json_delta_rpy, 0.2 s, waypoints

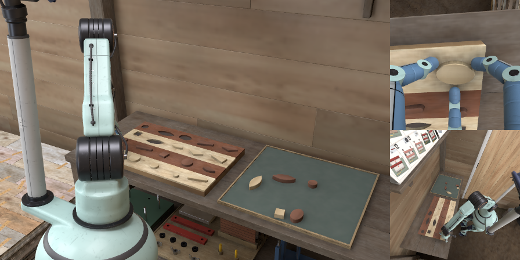R 352 339 45, 0 0 -100, 56 83 0, 52, tips 0 -34 147, 29 17 146, -30 17 146. Base. Camera -700 -723 904, 75 47 -48, 52 -86 -3

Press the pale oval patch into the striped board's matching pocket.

{"arm": {"position": {"x": -18.4, "y": 0.7, "z": 10.3}, "grip": 0.36, "thumb": {"thumb_x": 0.0, "thumb_y": 0.5, "thumb_z": -0.1}, "index": {"index_x": -0.4, "index_y": -0.6, "index_z": 0.0}, "middle": {"middle_x": 1.0, "middle_y": 0.0, "middle_z": 0.0}}, "base": {"forward": 0.0, "left": 0.1, "turn_left": 0.0}}
